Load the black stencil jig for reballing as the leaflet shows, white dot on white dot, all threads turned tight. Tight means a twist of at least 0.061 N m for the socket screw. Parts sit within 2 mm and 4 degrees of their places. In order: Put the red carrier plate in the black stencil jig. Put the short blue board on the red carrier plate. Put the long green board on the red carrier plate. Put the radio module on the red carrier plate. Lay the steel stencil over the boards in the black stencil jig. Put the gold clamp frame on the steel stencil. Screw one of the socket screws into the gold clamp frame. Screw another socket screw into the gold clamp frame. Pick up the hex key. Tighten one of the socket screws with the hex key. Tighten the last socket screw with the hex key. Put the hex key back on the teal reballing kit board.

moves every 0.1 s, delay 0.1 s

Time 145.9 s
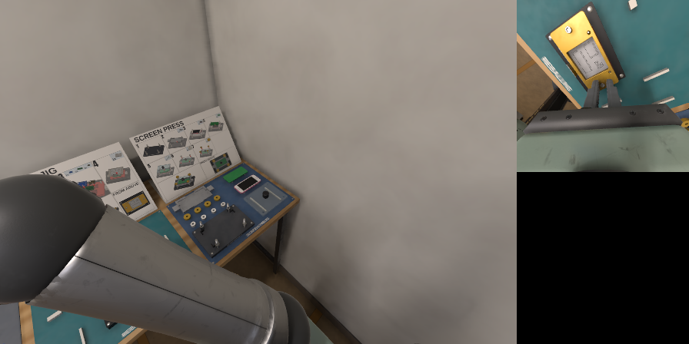C542 R410669315500600500446500584013e454539279

R500500500500442500500
R500499500500442500500
R500500500500443500500
R500500500500443500500
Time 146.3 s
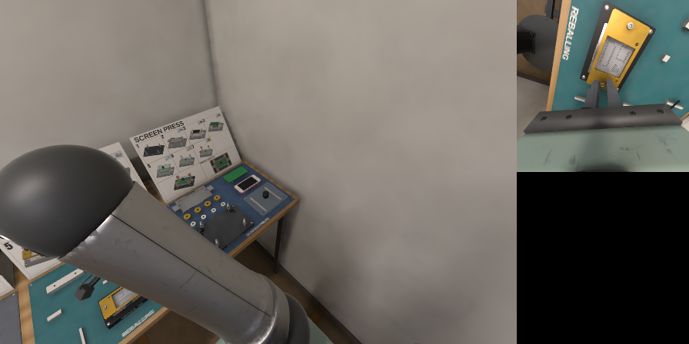C542 R410669315500600500401500511013e457538287

R500500500500447500500
R500500500500468500500
R500500500500490500500
hold
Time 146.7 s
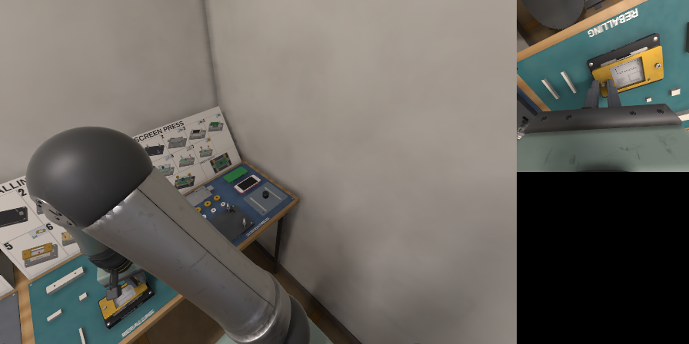C542 R410669315500600500413500451013e459537291

hold
R500500500499524500487
R500500500499548500500
R500500500500556500500
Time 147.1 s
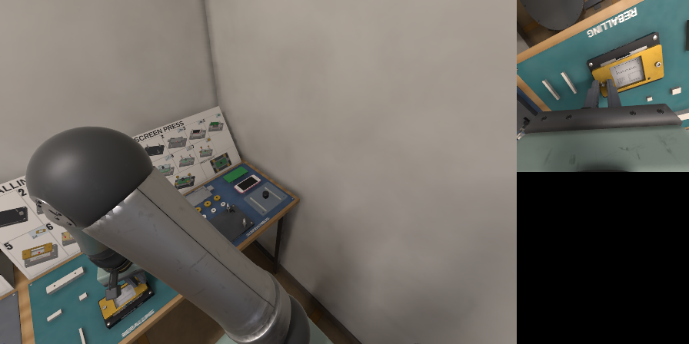C542 R410669315500600500403499475008e458538289

R500500500500556500500
R500500500500556500500
R500500500500556500500
R500500500500556500500
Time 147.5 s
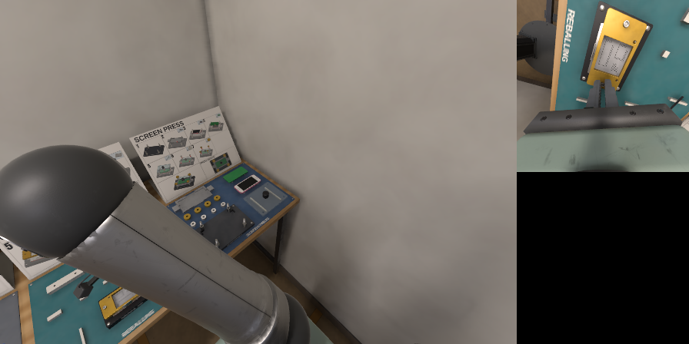C542 R410669315500600500418500557007e455539281

R500500500500552500500
R500500500501532500500
R500501500500511500500
hold
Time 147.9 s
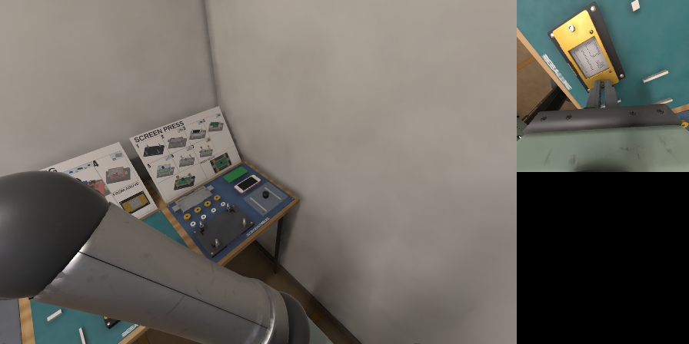C542 R410669315500600500466499594007e453540276

hold
R500501500500524499500
R500501500500545499500
R499501500501532500500
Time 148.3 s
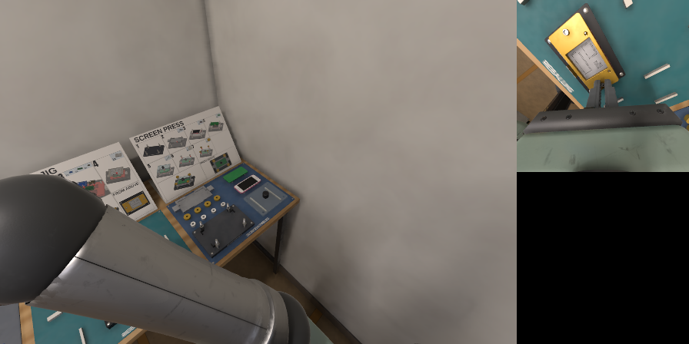C542 R410669315500600499491501600007e452541273

R500501500501511500500
hold
hold
R500500500500500500510
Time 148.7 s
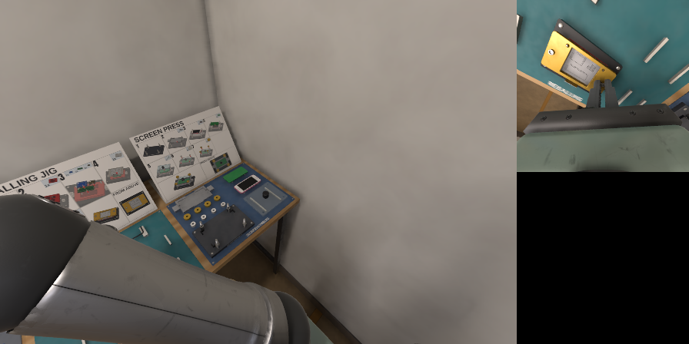C542 R410669315500600500510500600007e451541272

R500500500500500500506
hold
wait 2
R500498500
R499494502500499501500
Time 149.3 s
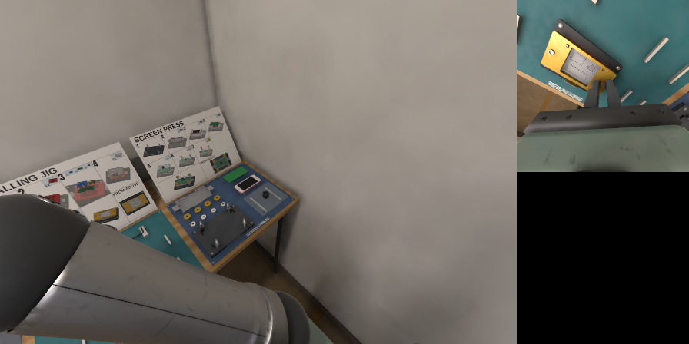C542 R410668315500600500510500599013e452541272

R495491510500496505500
R490491518500492510500
R486493526499487515500
R484494531499483519500e514494541
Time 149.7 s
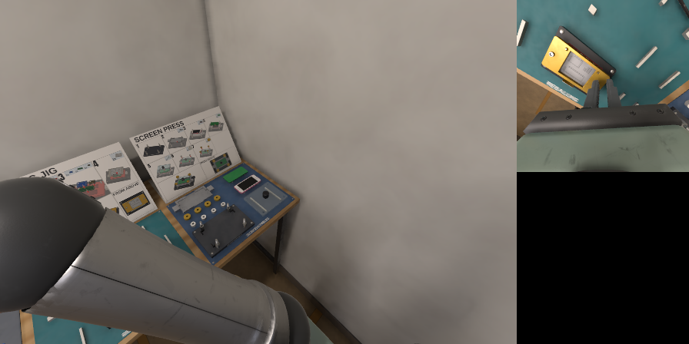C542 R407665320489599500501500600013e456538281

R483495532498482521500e512498544
R484497529496483521500e510503549
R484499530495482521500
R482500532493480523500
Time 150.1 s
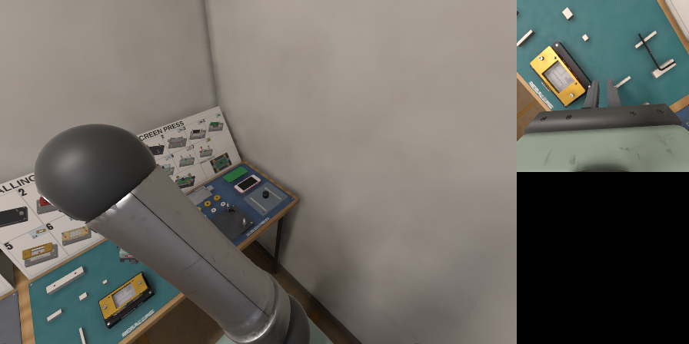C542 R400663334461591489474501597013e460539301

R480501535490479525500
R479505538488479524500
R480509536487480522500
R485512529489485516500
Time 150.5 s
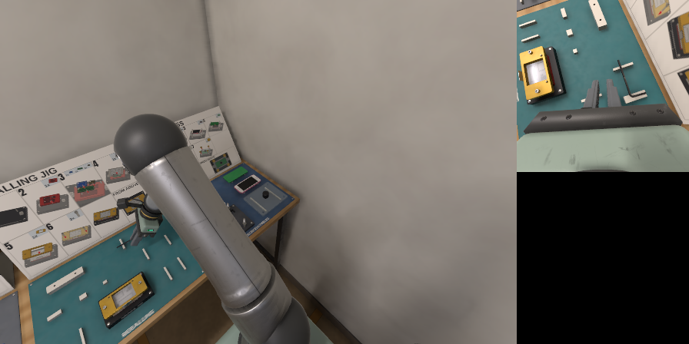C542 R391665349441570460445500583013e457556329

R490512522492490511500
R494507510496495506500
R498503503
hold
